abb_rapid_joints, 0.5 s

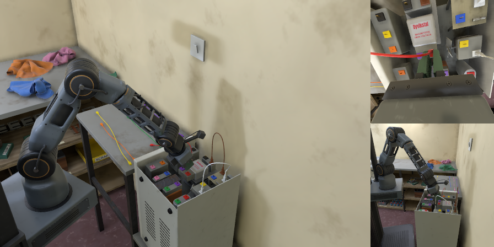R joints 43 27 112 32 19 -51, 446 -316 99, 42 -15 -90, -35 -94 0, 9. Torso joints 533. Camera -425 -899 968, 69 47 -55, 57 -82 1
MoveAbsJ [43.0,27.0,112.4,32.2,18.7,-51.0], vmax, fine, tool0;
g_MoveTo 8.8;
Set_torso [533.2];

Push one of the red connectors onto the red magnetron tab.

MoveAbsJ [43.3,27.6,114.2,34.1,17.4,-53.5], vmax, fine, tool0;
g_MoveTo 7.9;
